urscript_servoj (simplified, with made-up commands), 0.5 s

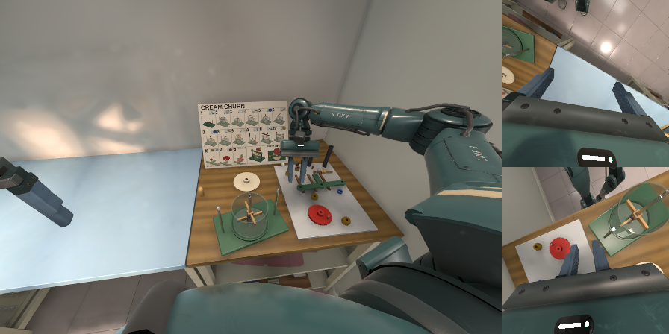R joints 90 63 -96 91 -66 100 -123, 391 -325 1031, -43 22 -87, 46 89 0, 26. L joints 113 57 -83 122 -65 105 -110, 338 214 1201, 0 0 -100, 0 100 0, 110. Torso joints 474. Base. Camera 106 -35 1410, 69 -31 -66, -42 -91 0
right: servoj([1.5628, 1.0947, -1.6737, 1.5919, -1.1568, 1.7479, -2.1532])
right: rq_move(196)
left: servoj([1.9765, 0.9919, -1.4526, 2.1331, -1.1271, 1.8261, -1.9273])
left: rq_move(0)
set_torso([0.474])
set_base([0.000, 0.000, 0.0000])

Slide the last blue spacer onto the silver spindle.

right: servoj([1.5218, 1.2816, -1.7023, 1.3718, -1.1737, 1.7186, -2.2676])
set_base([0.000, 0.000, 0.0001])
